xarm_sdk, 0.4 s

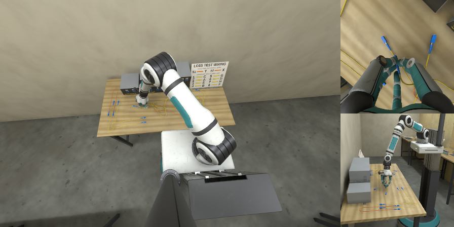R 523 403 53, 6 30 -95, -21 -93 -31, 28, tips 0 -12 147, 8 1 146, 16 22 141, -16 22 141, -10 -1 147. Base. Camera 3 185 950, 41 -3 -91, -8 -100 0
arm.set_servo_cartesian([523.5, 402.7, 53.4, -161.9, 0.2, -12.7])
arm.set_gripper_position(152)
arm.move_thumb(0.0, -12.3, 147.3)
arm.move_index(8.4, 1.0, 145.6)
arm.move_middle(16.3, 21.6, 141.2)
arm.move_ring(-16.1, 21.7, 141.0)
arm.move_little(-9.7, -0.8, 146.7)
base.move(0.0, 0.0, 0.0)

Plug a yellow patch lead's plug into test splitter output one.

arm.set_servo_cartesian([514.2, 390.0, 61.2, -161.0, 3.5, -16.6])
arm.set_gripper_position(73)
arm.move_thumb(0.0, -6.6, 144.4)
arm.move_index(-0.9, -1.9, 140.8)
arm.move_middle(16.6, 21.8, 141.4)
arm.move_ring(-16.0, 21.6, 141.0)
arm.move_little(0.8, -1.9, 141.2)
base.move(0.0, 0.2, 0.0)
